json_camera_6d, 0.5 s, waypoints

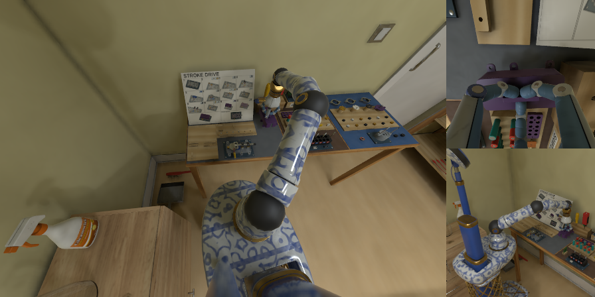R 272 -206 916, -1 54 84, 39 -77 50, 9, tips 0 -12 132, 9 3 130, -13 9 133. Base. Head -14 57. Camera 727, 0 -54 -84
{"arm": {"position": [0.272, -0.206, 0.916], "rotation": [-0.919, -0.335, 0.208, 0.394, -0.773, 0.497], "gripper": 0.009, "thumb": [0.000, -0.012, 0.132], "index": [0.009, 0.003, 0.130], "middle": [-0.013, 0.009, 0.133]}, "base": [0.000, 0.000, 0.000], "head": [-0.251, 1.001]}

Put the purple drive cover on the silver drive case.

{"arm": {"position": [0.206, -0.178, 0.847], "rotation": [-0.996, 0.074, -0.051, -0.090, -0.836, 0.541], "gripper": 0.000, "thumb": [0.000, -0.006, 0.129], "index": [0.003, 0.006, 0.128], "middle": [-0.004, 0.000, 0.126]}, "base": [0.000, 0.000, 0.000], "head": [-0.253, 1.000]}
